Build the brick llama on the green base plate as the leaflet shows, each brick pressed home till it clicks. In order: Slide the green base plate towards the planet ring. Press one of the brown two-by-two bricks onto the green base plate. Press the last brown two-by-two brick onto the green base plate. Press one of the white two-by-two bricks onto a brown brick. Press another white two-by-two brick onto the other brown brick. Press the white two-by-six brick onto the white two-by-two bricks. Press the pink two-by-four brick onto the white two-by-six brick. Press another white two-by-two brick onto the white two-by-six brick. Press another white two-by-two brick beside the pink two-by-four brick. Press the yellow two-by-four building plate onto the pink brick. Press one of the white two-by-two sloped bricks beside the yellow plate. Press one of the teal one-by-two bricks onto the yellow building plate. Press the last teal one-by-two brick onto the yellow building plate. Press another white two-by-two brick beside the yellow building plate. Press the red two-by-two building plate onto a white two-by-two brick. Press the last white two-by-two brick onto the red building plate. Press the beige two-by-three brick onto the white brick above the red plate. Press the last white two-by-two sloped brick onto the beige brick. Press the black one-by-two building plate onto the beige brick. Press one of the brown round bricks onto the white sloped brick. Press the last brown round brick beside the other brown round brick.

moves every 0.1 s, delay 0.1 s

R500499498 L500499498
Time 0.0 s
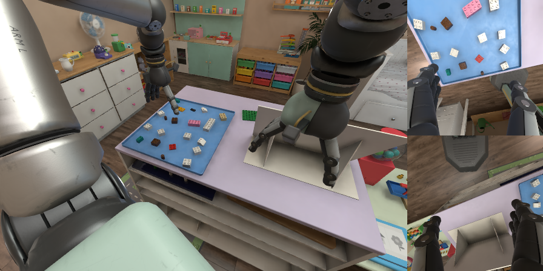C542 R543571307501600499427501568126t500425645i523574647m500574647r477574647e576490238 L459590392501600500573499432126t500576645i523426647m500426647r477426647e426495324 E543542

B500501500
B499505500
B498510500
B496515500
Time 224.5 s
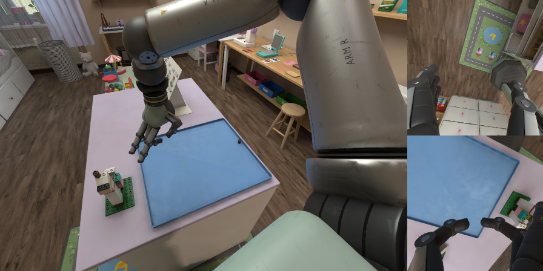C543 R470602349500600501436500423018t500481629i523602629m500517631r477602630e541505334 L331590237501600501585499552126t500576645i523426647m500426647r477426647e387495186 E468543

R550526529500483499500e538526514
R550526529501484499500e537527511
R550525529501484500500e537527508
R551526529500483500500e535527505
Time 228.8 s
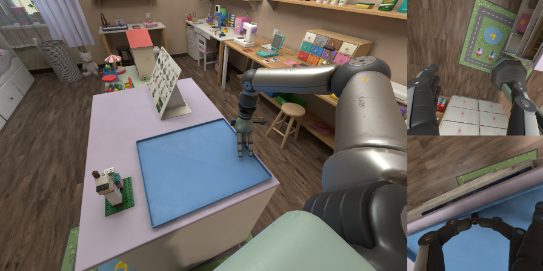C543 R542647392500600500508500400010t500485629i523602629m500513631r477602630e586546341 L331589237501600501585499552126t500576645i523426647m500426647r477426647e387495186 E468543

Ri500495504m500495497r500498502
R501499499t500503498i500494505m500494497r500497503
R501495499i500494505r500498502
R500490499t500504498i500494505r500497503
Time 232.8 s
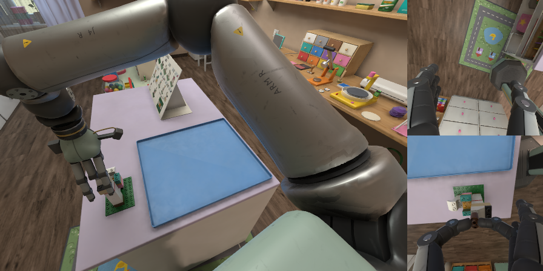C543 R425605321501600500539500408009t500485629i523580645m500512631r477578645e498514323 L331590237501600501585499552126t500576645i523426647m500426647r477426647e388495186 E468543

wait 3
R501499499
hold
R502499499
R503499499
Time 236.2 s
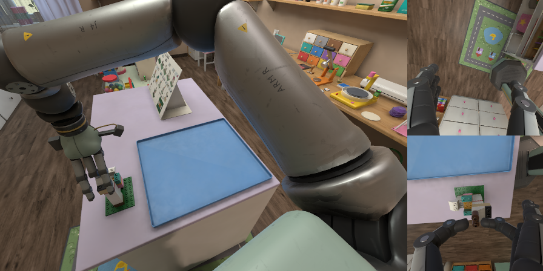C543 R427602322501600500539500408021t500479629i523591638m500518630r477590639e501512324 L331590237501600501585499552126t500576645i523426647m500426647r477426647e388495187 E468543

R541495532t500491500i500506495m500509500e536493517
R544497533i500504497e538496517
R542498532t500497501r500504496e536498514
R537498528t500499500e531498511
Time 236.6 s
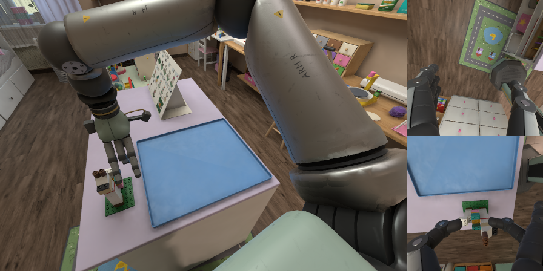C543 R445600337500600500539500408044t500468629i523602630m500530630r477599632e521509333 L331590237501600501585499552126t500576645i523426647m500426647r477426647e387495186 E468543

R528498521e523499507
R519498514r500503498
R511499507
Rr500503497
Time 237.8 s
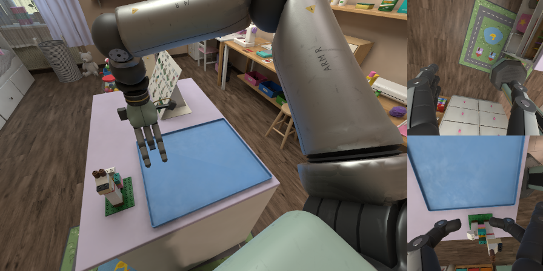C543 R456599345501600500539500408045t500468629i523603629m500531630r477603629e528508335 L331590237501600501585499552126t500576645i523426647m500426647r477426647e387495186 E468543

hold
hold
hold
hold
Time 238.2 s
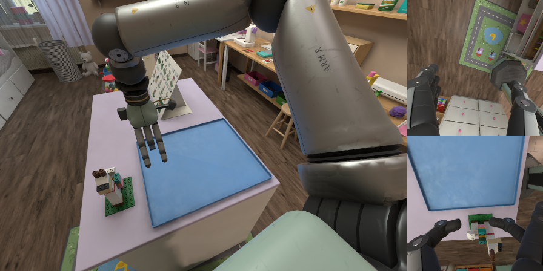C543 R456599345501600500539500408045t500468629i523603629m500531630r477603629e528508335 L331590237501600501585499552126t500576645i523426647m500426647r477426647e387495186 E468543

done
